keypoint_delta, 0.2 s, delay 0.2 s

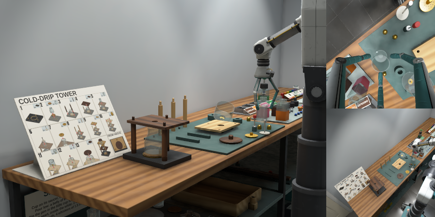R 490 415 2219, 1 100 0, -98 1 20, 70, tips 0 -42 200, 36 20 199, -36 20 199. Base. Camera 518, 0 19 98, 100 0 0

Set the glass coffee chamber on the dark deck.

R501504499494500502505500500t500504500i497498500m503499500 B500500500
